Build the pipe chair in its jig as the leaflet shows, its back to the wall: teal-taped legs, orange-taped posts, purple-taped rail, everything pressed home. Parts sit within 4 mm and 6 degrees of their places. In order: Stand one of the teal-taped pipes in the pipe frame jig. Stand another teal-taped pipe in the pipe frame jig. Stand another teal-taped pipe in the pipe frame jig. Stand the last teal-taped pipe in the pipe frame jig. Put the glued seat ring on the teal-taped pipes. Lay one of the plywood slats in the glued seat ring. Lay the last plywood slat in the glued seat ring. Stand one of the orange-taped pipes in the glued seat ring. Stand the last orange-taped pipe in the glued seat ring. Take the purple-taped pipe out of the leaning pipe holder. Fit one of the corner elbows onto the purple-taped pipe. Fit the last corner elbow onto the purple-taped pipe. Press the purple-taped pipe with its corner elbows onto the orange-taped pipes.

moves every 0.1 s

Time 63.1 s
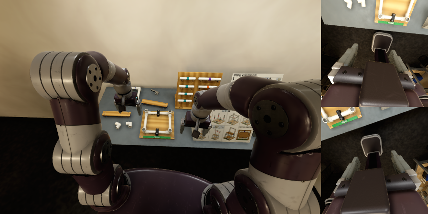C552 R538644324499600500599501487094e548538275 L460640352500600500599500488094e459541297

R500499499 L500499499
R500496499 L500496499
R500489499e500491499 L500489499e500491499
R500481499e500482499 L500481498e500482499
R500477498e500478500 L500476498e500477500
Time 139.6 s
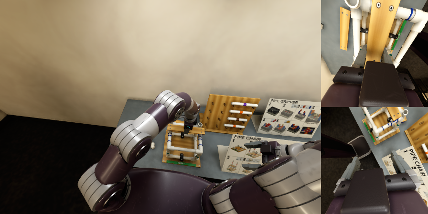C552 R596654300451584525544500590094e590547270 L542692355500600500488500401044e507587318

hold
L499499499
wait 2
L500503500
L502507500
L501509500
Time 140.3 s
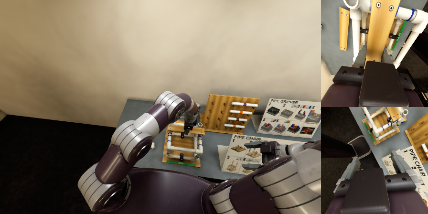C552 R596654300451584525544500590094e590547270 L542694355500600500488500401044e508589319

L500507500500501499500
L499508499
L499508499
L499509499
L499508499
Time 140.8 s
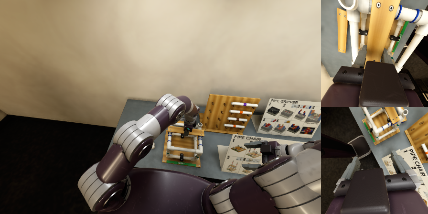C552 R596654300451584525544500590094e590547270 L542699355500600500487500401044e508593319

L499507499
L499506499
hold
L499504499
hold
hold
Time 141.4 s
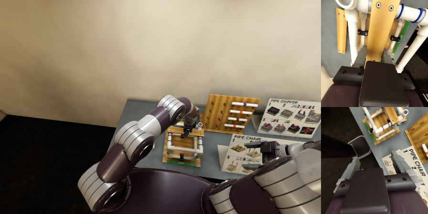C552 R596654300451584525544500590094e590547271 L543701356500600500487500401044e509595320

L499501499
L499500499499500500517
L499499499
hold
hold
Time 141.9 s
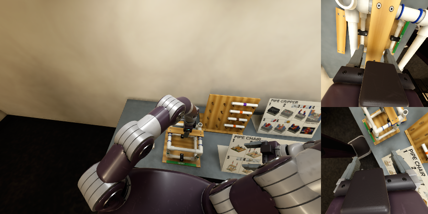C552 R596654300451584524544500590094e590547270 L542701355500600499487499401061e508595320

L499496499
L499486499
L495475501501499500500
L481473508501497501500
L465478515500494502500
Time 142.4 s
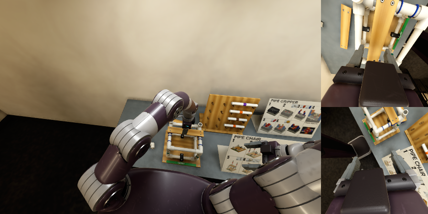C552 R596654300451584525544500590094e590547270 L539693357500600500489500401061e506588319

L455487520500493503500
L452494522500493504505
L452500523500493505500
L452506522500493506497
L453512522500495506500
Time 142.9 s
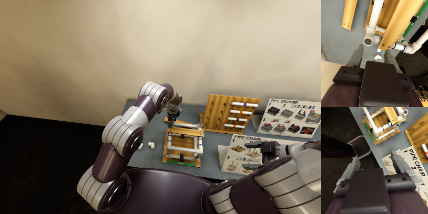C552 R596654300451584525544500590094e590547270 L513691370492600499503499400063e494585326

L454517522501496506500
L455522521501496507500
L457525519500497507500
L459529518500498508500
L461532516501498508500
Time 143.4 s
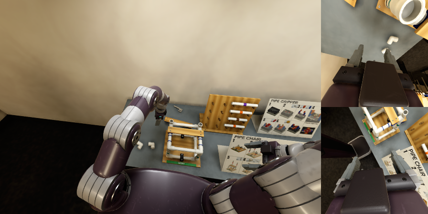C552 R596654300451584525544500590094e590547270 L491705380480598498508499400063e486597335

L462535515501499507500
L464537513500500507500
L466539511500500507500
L469537510501500507500
L475531507501500506500
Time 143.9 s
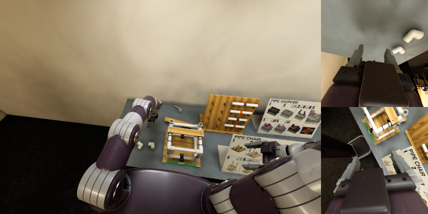C552 R597654300451584525544500590094e590547270 L474724386468595496509499400063e479620340

L482522503501500504500
L490511501501501502500
hold
L499500500
hold
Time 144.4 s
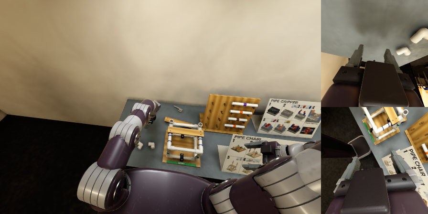C552 R596654300451584525544500590094e590547270 L470728387466594497509500400063e477627340

B500500499
B504499491
B511497477
B519494460
B526492446
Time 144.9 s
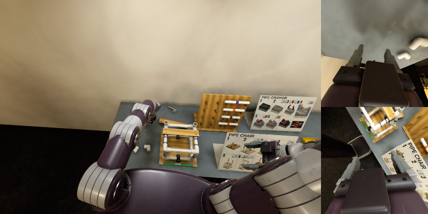C552 R597653300451584525544499590094e590547272 L471728388466594497509500400063e476628339

B530491437
B533490431
B533489430
B531490434
B527491443
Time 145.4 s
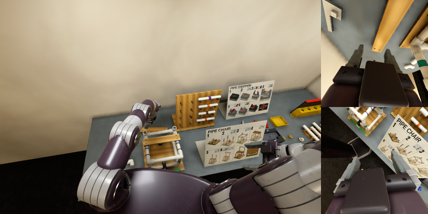C552 R596654299451584524544500590094e589547269 L470728387466594497509500400063e474627337

B521493454
B514496470
B506499487
hold
hold
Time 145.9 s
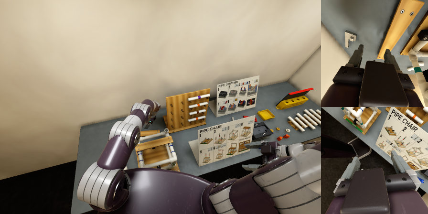C552 R596653299451584525544500590094e590547269 L470728387466594497509500400063e477627339

hold
hold
hold
hold
hold
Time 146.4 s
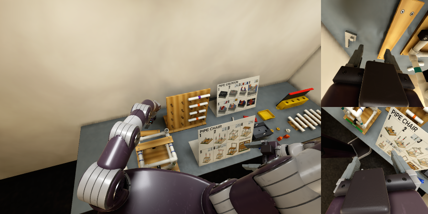C552 R596654299451584524544500590094e590547270 L470728387466594497509500400063e477628339

hold
L497499490
L496499481
L496499474
L495498471500499500500
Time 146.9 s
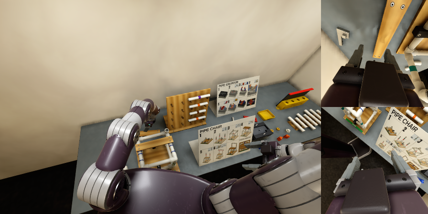C552 R596654300451584524544500590094e590547270 L469728379466594498509501400063e478621339

L495498475
L496499482
L498500490
hold
L499499499
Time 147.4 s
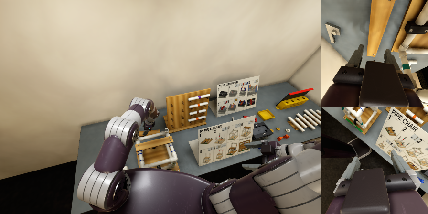C552 R597654300451584525544500590094e590547270 L468728373466594497509500400063e478616338

hold
hold
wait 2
L499510500
L499521501
L499528501
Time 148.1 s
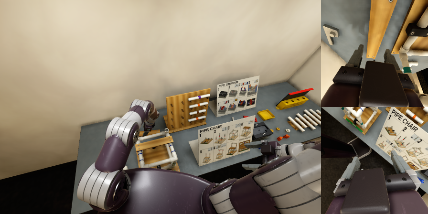C552 R596654300451584525544500590094e590547270 L468732374466594497510500400063e478621338

L500527500
L500524499
L499518499
L499510500
hold
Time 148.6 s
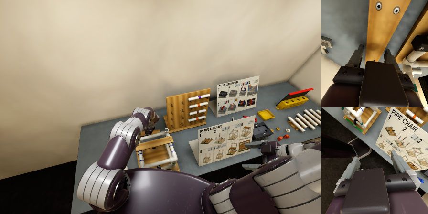C552 R597654300451584525544500590094e590547270 L468744374466594497510500400063e478633337

hold
L499499499500500499460
L499500499500500500460
L499500499500500500460
L500500499500500500490
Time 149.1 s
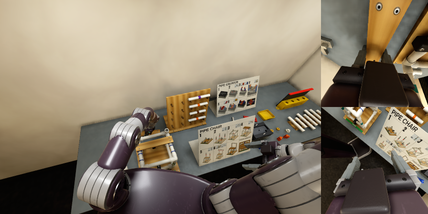C552 R597654300451584525544500590094e590547270 L468744374466594497510500400044e477633337

L499500499500500500490
L499500499500500500490
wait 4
L499485499
L499470498500499500500
L500456494500498499500
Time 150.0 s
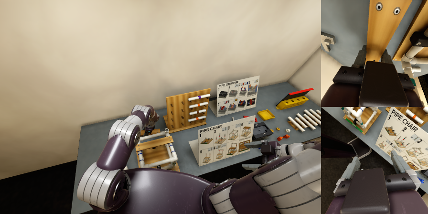C552 R597654300451584524544500590094e590547270 L468738374466594497510500400044e478626337

L500449487500497499500
L501445484499495500500
L501446481499494500500
L502447479499494500500
L503448477499494499500
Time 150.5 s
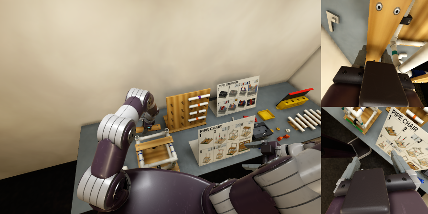C552 R596654300451584524544500590094e590547270 L469711365467594496517501402044e478597335

L505450474498494499500
L507453470498493500500
L510457466499493500500
L512461461499494500500
L516469456498495500500
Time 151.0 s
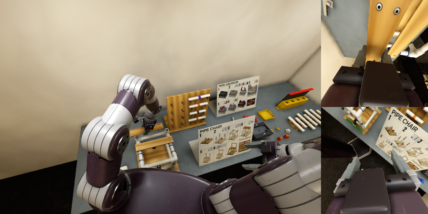C552 R597654300451584524544500590094e590547270 L474687349469595492528501404044e480573322

L520478453498496500500
L523489452
L526499454499500500500
L529510458499502501500
L528519465499503501500
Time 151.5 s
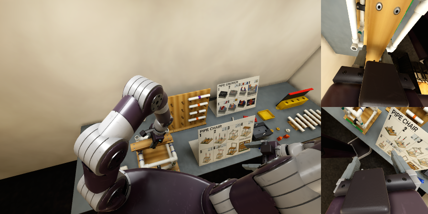C552 R597654300451584524544500590094e590547270 L488684326468594491529501404044e491566310

L518523477499502500500
L508523490500501499500
L501515496
hold
hold
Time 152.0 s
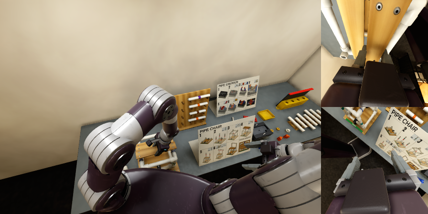C552 R596654300451584525544500590094e590547270 L493693320467594491527500404044e497573309

hold
hold
hold
hold
hold
hold
